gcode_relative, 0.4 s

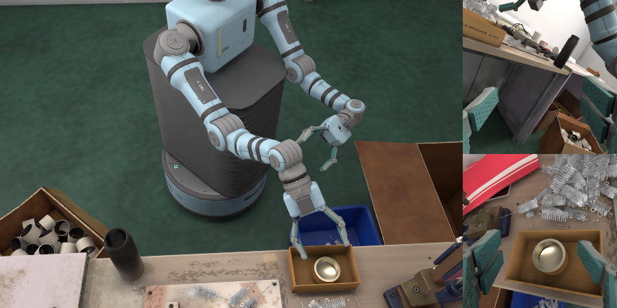R 696 -362 129, 76 -25 -60, -53 -77 -36, 88. L 499 -99 42, 0 -100 0, -87 0 50, 95. Camera 782 -798 1022, -38 44 -81, 74 67 1

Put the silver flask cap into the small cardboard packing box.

T1 G91 G1 X-44.6 Y9.9 Z42.2 A0.1 B0.4 C0.3 S100.2
